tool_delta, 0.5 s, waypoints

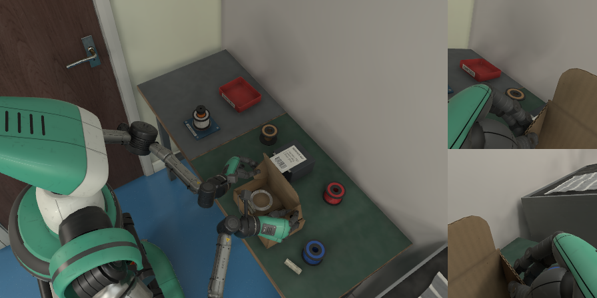R 217 1079 534, 55 54 63, 82 -20 -54, 0, tips 20 42 123, 25 60 127, 5 52 125, -10 43 56, -22 42 51. L 116 1078 697, 82 53 19, 11 18 -98, 0, tips 21 -40 124, 26 -58 127, 8 -51 125, -10 -43 56, -22 -42 51. Base. Camera 1235, 1 81 59, 100 -1 0

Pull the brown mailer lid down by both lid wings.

R455470490494513498500t497515493i496483494m500492496r500500499l501499501 L456519491500515507500t496481492i496517494m498509495r500500499l500500500 B500500500
